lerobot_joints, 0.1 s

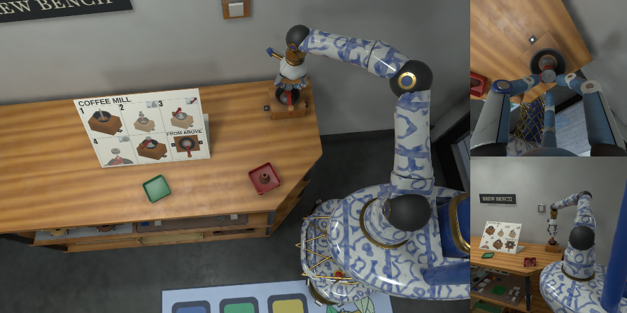R joints -91 -54 -121 78 -49 72 123, 359 -479 183, 2 -4 -100, -87 -49 0, 29, tips 0 -24 146, 19 11 146, -17 13 146. Torso joints 510. Base. Camera 435 215 1294, 8 -34 -94, -100 -8 -6
{"j1.pos": -90.8, "j2.pos": -53.7, "j3.pos": -120.9, "j4.pos": 78.2, "j5.pos": -48.6, "j6.pos": 71.6, "j7.pos": 123.1, "grip.pos": 21, "thumb_x.pos": 0.0, "thumb_y.pos": -24.1, "thumb_z.pos": 146.1, "index_x.pos": 19.1, "index_y.pos": 10.8, "index_z.pos": 146.4, "middle_x.pos": -17.5, "middle_y.pos": 12.9, "middle_z.pos": 146.0, "t1.pos": 510.0, "forward.pos": 0.0, "left.pos": 0.0, "turn_left.pos": 0.0}

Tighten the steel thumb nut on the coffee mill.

{"j1.pos": -79.9, "j2.pos": -41.6, "j3.pos": -115.4, "j4.pos": 95.6, "j5.pos": -49.4, "j6.pos": 57.9, "j7.pos": 128.8, "grip.pos": 39, "thumb_x.pos": 0.0, "thumb_y.pos": -39.1, "thumb_z.pos": 146.1, "index_x.pos": 33.1, "index_y.pos": 18.8, "index_z.pos": 146.4, "middle_x.pos": -32.5, "middle_y.pos": 19.9, "middle_z.pos": 146.0, "t1.pos": 509.9, "forward.pos": 0.0, "left.pos": 0.0, "turn_left.pos": 0.0}
